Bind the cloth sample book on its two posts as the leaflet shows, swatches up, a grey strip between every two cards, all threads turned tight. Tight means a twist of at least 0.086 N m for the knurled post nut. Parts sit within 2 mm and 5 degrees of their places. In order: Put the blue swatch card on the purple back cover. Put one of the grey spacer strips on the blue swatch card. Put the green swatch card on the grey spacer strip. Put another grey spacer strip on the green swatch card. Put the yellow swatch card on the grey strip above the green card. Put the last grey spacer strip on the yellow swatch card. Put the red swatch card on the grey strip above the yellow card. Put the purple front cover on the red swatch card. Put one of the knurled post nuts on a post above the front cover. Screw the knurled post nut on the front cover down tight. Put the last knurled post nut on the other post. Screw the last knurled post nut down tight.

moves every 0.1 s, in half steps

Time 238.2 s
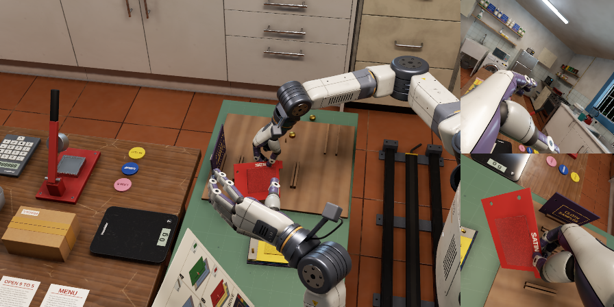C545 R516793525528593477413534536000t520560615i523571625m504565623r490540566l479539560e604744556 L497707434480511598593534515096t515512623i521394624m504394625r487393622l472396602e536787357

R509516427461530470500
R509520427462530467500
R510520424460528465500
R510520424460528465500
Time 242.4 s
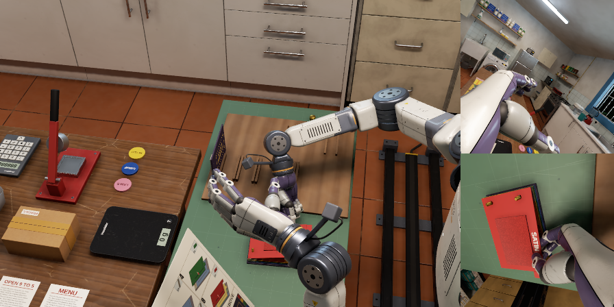C545 R529813492543521412473596509000t520556616i523574625m504568623r490540566l479539560e595764548 L497707434480510598593534515096t515512623i521394624m504394625r487393622l472396602e536787357

R506500510t496471507i501506500m501508501
R510500513t496474507i501503500m502503501
R513498518t497483504m502497501
R515496521t498492502
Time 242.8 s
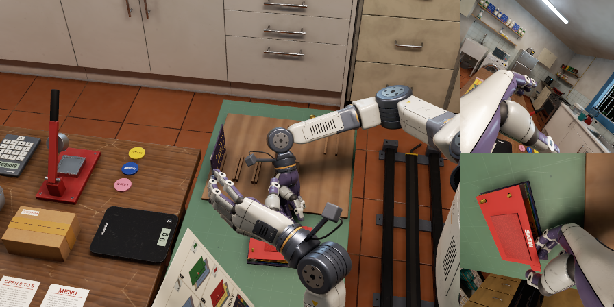C545 R531813495543521412473596509031t516528623i524579626m506571625r490540566l479539560e597763549 L497707434481510598593534515096t515512623i521394624m504394625r487393622l472396602e536787357

R515490526t499496501
R516476530t499497501m500499500
R514462531
R511448531i500498500
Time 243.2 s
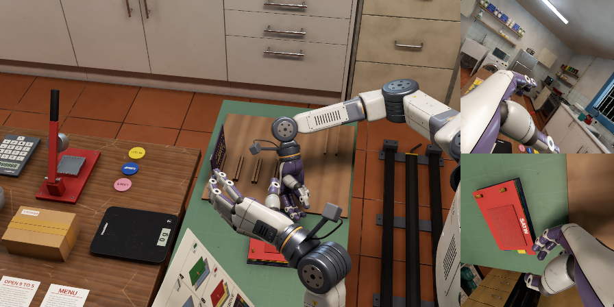C545 R534808501543521412473596509034t515525625i524578626m506569625r490540566l479539560e601760551 L497707434481510598593534515096t515512623i521394624m504394625r487393622l472396602e536787357

R507442526i500495500
R502452520i500493500
R502468511i500493500
R500484504
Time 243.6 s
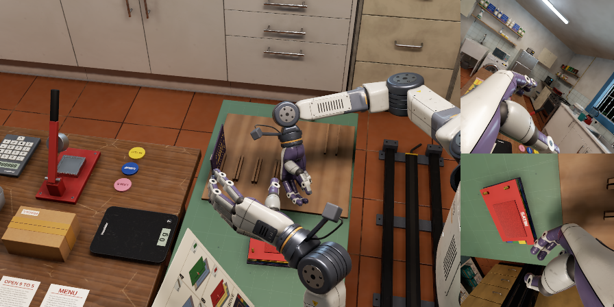C545 R535799504543521412473596510030t515525625i524571626m506569625r490540566l479539560e603756553 L497707434480510598593534515096t515512623i521394624m504394625r487393622l472396602e536787357

hold
Ri500499500
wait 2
R494494509506498506500e495486503
R484488519513496513500e498484504
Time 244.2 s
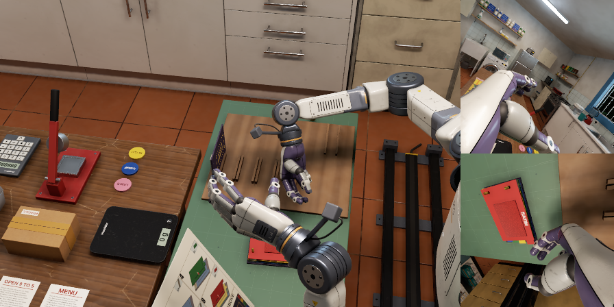C545 R534798505544522413472596510030t515525625i524569626m506569625r490540566l479539560e603755553 L497707434480511598593534515096t515512623i521394624m504394625r487393622l472396602e536787357

R468478540526492524500e493478504
R456472559538486536500
R444466574546480545500
R442468577550476547500
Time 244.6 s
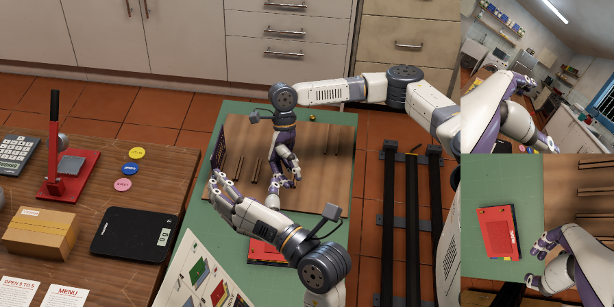C545 R528795514543546423454585525030t515525625i524569626m506569625r490540566l479539560e601750554 L497707434480510598593534515096t515512623i521394624m504394625r487393622l472396602e536787357

R439470581553474545500
R439474581555470544500
R440478578554466542500
R440482576554462540500
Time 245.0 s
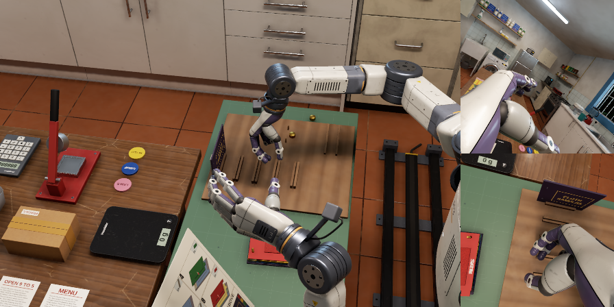C545 R513790534533585459422549539030t515525625i524569626m506569625r490540566l479539560e599746554 L497707434480510598593534515096t515512623i521394624m504394625r487393622l472396602e536787357

R440486576555460537500
R443490572556460534500
R443492567556458531500
R443496565557456529500
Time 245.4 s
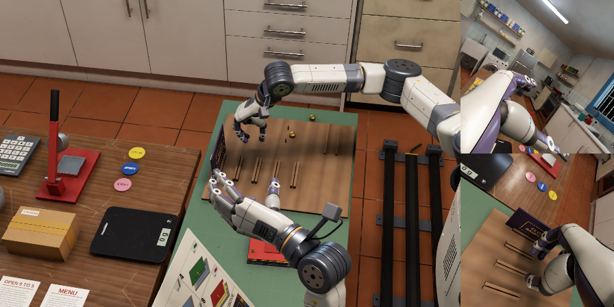C545 R501788551516599503404515525029t515525625i524569626m506569625r490540566l479539560e598745554 L497707434480511598593534515096t515512623i521394624m504394625r487393622l472396602e536787357

R444502562557456524500e500500500
R446508558557456521500e500502500
R451510551554458519500
R456514543549460515500
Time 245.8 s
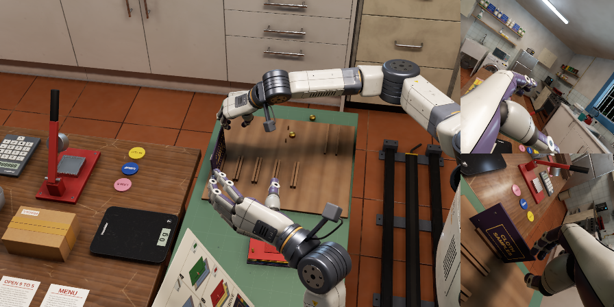C545 R490788563497592539400496500029t515525625i524569626m506569625r490540566l479539560e598746554 L497707434480511598593534515096t515512623i521394624m504394625r487393622l472396602e536787357

R469512530537470511500
R481510519523482507500
R492504510512492504500
hold
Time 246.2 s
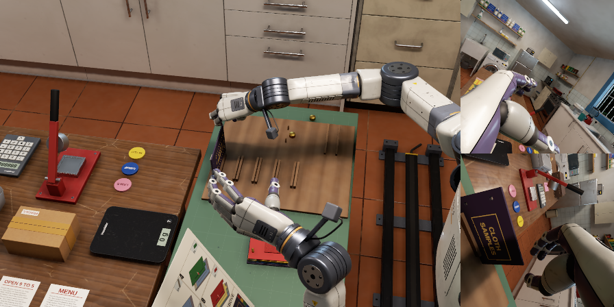C545 R484789570482580557402492480029t515525625i524569626m506569625r490540566l479539560e598747554 L497707434480511598593534515096t515512623i521394624m504394625r487393622l472396602e536787357

hold
hold
Rt500514499i497510500m498508500
Rt501517498i497511500
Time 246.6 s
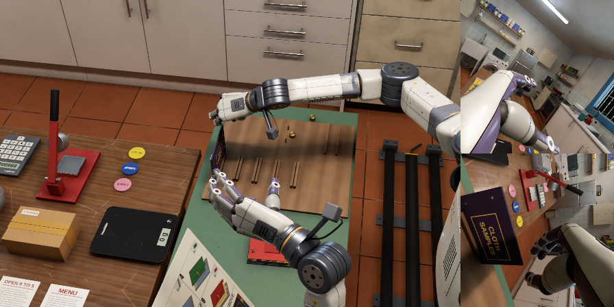C545 R484789570481580557402491480028t515531624i522574626m505573625r490540566l479539560e598747554 L497707434480510598593534515096t515512623i521394624m504394625r487393622l472396602e536787357

Rt501517498i498511500m498509500
Rt502513498i499511500m499509500
hold
Rm500505500
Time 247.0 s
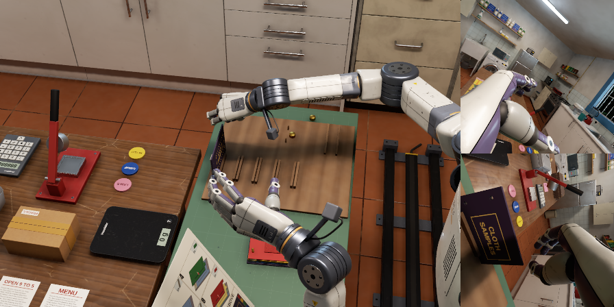C545 R484789570481580557402491480023t517546622i521587626m504583625r490540566l479539560e598747554 L497707434480511598593534515096t515512623i521394624m504394625r487393622l472396602e536787357

hold
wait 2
R500506500
R500514500
R500526500
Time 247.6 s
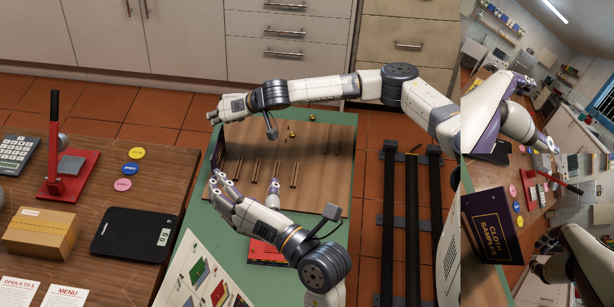C545 R484790570481580557402491480023t517547622i521588626m504584625r490540566l479539560e598748554 L497707434480510598593534515096t515512623i521394624m504394625r487393622l472396602e536787357

R500536500
R499542498
R499538498
R500532500
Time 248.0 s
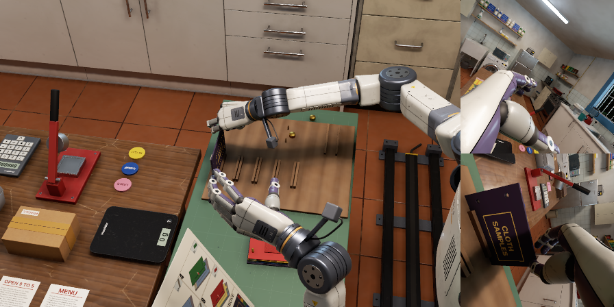C545 R483798569481580557402492480023t517547622i521588626m504584625r490540566l479539560e597751553 L497707434480511598593534515096t515512623i521394624m504394625r487393622l472396602e536787357

R500524500
R500516500
R500508500
R500504500
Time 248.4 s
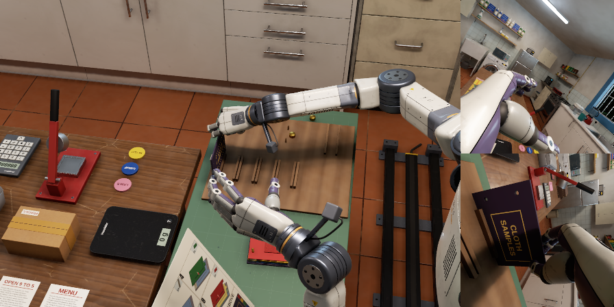C545 R483802570481580557402492480023t517547622i521588626m504584625r490540566l479539560e597752552 L497707434480511598593534515096t515512623i521394624m504394625r487393622l472396602e536787357

hold
hold
hold
Rt503514492i500485500m500490501
Ri502492502m499493503
